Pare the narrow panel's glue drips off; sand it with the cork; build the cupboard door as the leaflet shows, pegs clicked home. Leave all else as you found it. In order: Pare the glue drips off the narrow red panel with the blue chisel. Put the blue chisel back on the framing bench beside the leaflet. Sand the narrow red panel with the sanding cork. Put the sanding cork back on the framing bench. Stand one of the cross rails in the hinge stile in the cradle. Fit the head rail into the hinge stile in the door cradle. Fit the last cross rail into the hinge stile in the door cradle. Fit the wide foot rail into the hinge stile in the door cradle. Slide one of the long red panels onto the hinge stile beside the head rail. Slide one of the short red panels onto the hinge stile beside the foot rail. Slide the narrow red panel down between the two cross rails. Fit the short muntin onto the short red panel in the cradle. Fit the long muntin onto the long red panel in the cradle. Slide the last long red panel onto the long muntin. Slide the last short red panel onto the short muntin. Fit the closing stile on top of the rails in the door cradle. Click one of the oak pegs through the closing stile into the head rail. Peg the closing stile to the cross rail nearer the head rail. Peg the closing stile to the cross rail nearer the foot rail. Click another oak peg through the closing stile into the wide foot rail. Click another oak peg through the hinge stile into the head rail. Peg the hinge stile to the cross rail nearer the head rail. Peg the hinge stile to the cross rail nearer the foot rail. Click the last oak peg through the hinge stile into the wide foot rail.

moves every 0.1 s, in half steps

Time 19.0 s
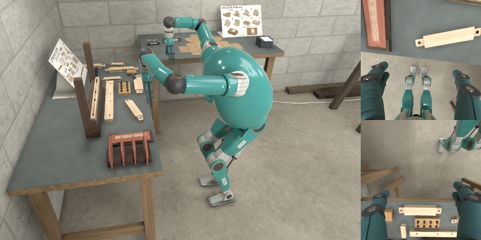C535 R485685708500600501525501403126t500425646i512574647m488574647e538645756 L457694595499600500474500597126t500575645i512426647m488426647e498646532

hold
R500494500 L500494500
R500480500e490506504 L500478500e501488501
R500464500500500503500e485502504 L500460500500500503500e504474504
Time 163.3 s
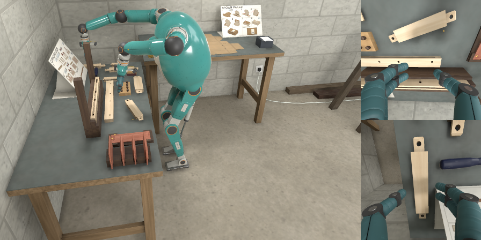C535 R324717768500600500520500402059t500461646i512537647m488538647e394640789 L416690605475597499512502401051t500534645i512467646m488467646e495618575

L509474436487502507500
L506480459489502506500
L503490480493502504500
hold
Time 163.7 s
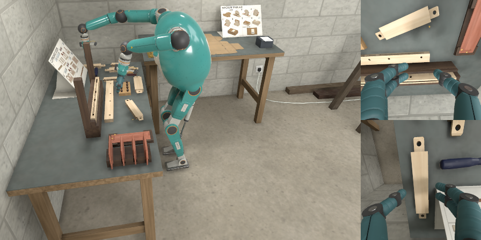C535 R324717768500600500520500402059t500461646i512537647m488538647e394640789 L417686597471595494510496401051t500534645i512467646m488467646e502611577

hold
L500500500
R500502500t500501500i500499500m500499500
R499518499
R499536499501500501500
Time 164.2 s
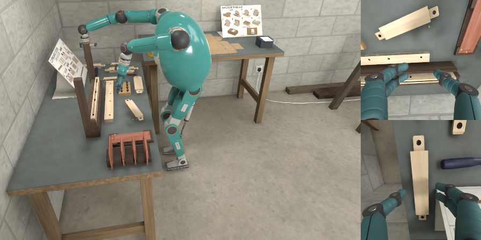C535 R324720768500600500520500402058t500462646i512537647m488537647e394641789 L417686597471595493510496401051t500534645i512467646m488467646e502611577

R499546499
R497548500
R499544501
R500534500
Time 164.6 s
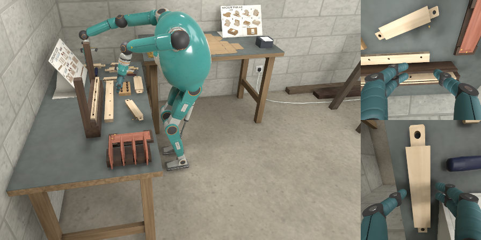C535 R324730768500600501520501402058t500462646i512537647m488537647e394648785 L417686597471595493510496401051t500534645i512467646m488467646e502611577

R499520499
hold
hold
hold
Rt500505500i500495500m500495500 L499500504501498499500
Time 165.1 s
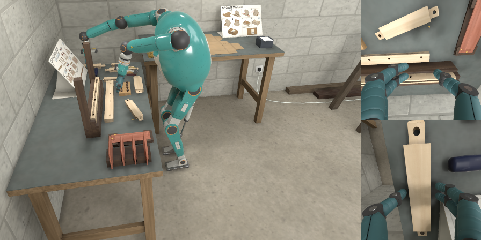C535 R324731768500600501520501402058t500462646i512537647m488537647e394650783 L417686597471595493510496401051t500534645i512467646m488467646e502611577

L499500507503498497500
Rt500506500i500495500m500495500 L497500511
Rt500506500i500495500m500495500 L499500513
Rt500506500i500495500m500495500 L500500508
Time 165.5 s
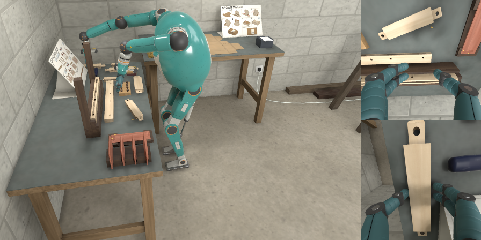C535 R324731768500600501520501402046t500468646i512531647m488532647e394650783 L416686599472596494511497401051t500534645i512467646m488467646e501613577

Rt500506500i500494500m500495500
Rt500500499i500494500m500495500
Ri500499500m500495500
Rt500508498i500496499m500496499
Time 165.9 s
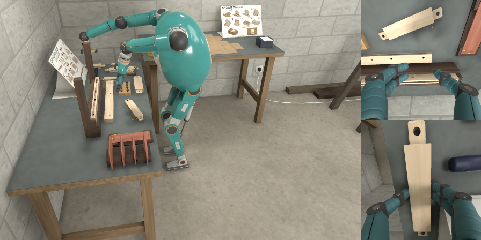C535 R324731768500600501520501402040t500470646i512527647m488526647e394650783 L416686600472596494511497401051t500534645i512467646m488467646e501613577

R500496500t500521494i500489496m500490497
R501480501t500530489i500480493m500483494
R501460501499502501500t500530488i500477492m500479493
R504440499497512506500i500476492m500478492e504446548 L500500500
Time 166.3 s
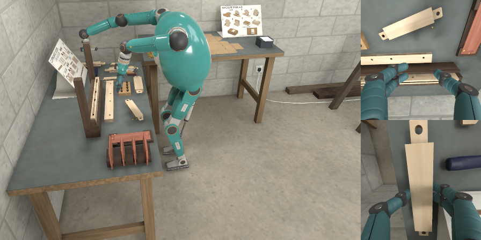C535 R324725768498600500518501402035t500475645i512526646m488527646e394647787 L416686600472596494511497401051t500534645i512467646m488467646e501613577

R508428494496524510500e509434562
R513426493493534516500e518432570
R515430490492542520500m500478493
R518430487489546523500
